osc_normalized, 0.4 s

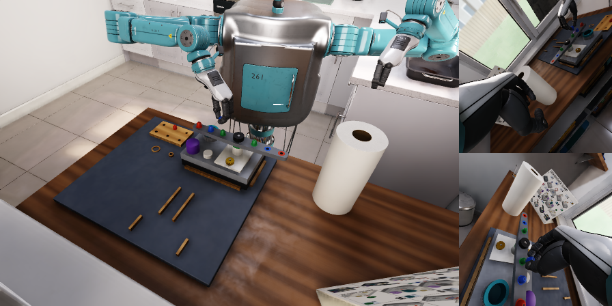R 431 -133 191, 0 0 -100, 72 70 -1, 7, tips 15 35 125, 24 58 125, 6 56 126. L 330 298 280, -1 0 -100, -87 50 1, 12, tips 17 -27 106, 18 -66 108, 7 -43 74. Base. Camera 1066 -28 650, -72 -9 -68, -14 99 2

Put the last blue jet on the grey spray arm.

[0.202, 0.551, -0.002, 0.000, 0.000, 0.000, 1.00, 0.000, 0.000, 0.000, 0.000, 0.000, 0.000, 0.000, 0.000, 0.000, 0.000, 0.000, 0.000, 0.000, 0.000, 0.000, 0.73, 0.000, 0.000, 0.000, 0.000, 0.000, 0.000, 0.000, 0.000, 0.000, 0.000, 0.000, 0.000]
